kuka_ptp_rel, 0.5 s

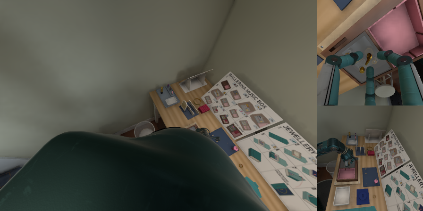R joints 33 -13 124 13 -73 161, 332 -134 854, 0 0 -100, -97 24 0, 36, tips 0 -26 152, 23 13 153, -23 13 152. Torso joints 730. Base. Camera 88 30 1607, 43 22 -88, 45 -89 0

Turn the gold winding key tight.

PTP_REL {A1 3.82, A2 -1.58, A3 3.11, A4 2.30, A5 -2.35, A6 -3.19}
GRIP(36.5)
